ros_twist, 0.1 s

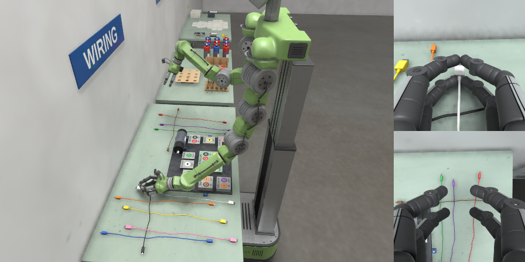R 570 -335 1123, 41 0 -91, 1 -100 0, 30, tips 18 -23 147, 18 23 147, -18 23 147, -18 -23 147. L 613 311 844, 95 -9 -31, -10 -100 0, 0, tips 18 8 145, 18 -6 146, -18 -10 148, -18 10 148. Base. Camera 250 1275 1925, 7 -80 -59, -100 -8 0

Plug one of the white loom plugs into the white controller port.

right_twist: {linear: {x: -0.005, y: -0.002, z: 0.002}, angular: {x: 0.00, y: 0.00, z: 0.00}}
right_gripper: {position: 0.030}
right_thumb: {thumb_x: 0.000, thumb_y: 0.000, thumb_z: 0.000}
right_index: {index_x: 0.000, index_y: 0.000, index_z: 0.000}
right_middle: {middle_x: 0.000, middle_y: 0.000, middle_z: 0.000}
right_ring: {ring_x: 0.000, ring_y: 0.000, ring_z: 0.000}
left_twist: {linear: {x: 0.001, y: -0.025, z: 0.022}, angular: {x: 0.00, y: 0.19, z: 0.00}}
left_gripper: {position: 0.000}
left_thumb: {thumb_x: 0.000, thumb_y: 0.000, thumb_z: 0.000}
left_index: {index_x: 0.000, index_y: 0.000, index_z: 0.000}
left_middle: {middle_x: 0.000, middle_y: 0.000, middle_z: 0.000}
left_ring: {ring_x: 0.000, ring_y: 0.000, ring_z: 0.000}
cmd_vel: {linear: {x: 0.000, y: 0.000}, angular: {z: 0.00}}
